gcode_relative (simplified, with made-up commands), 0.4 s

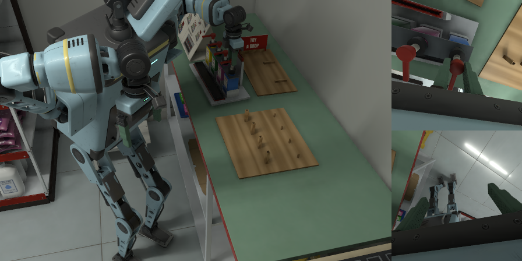R 356 -245 429, 0 0 -100, 0 -100 0, 110. L 205 514 193, 1 2 -100, 80 -60 0, 24. Base. Camera 888 -787 1091, -42 62 -67, 83 56 0

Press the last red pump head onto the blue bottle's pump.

T2 G91 G1 X-0.6 Y0.3 Z-5.2 A0.0 B0.0 C0.0 S1.1
